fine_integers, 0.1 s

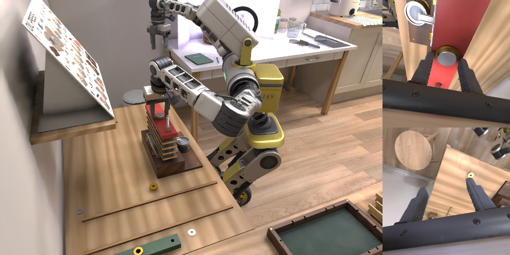R 421 -220 1098, 0 0 -100, -83 56 0, 67. L 376 246 1007, 10 -25 -96, 92 38 0, 43. Base. Camera 258 1127 1539, 0 -83 -56, -100 -1 2
42052,-21958,109785,-14636,27756,29,6652,37593,24603,100721,16191,24189,-2187,4272,0,0,0

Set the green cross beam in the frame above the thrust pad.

42056,-21972,109783,-14635,27756,29,6652,37495,24704,101321,16189,24191,-2191,4272,0,2,3
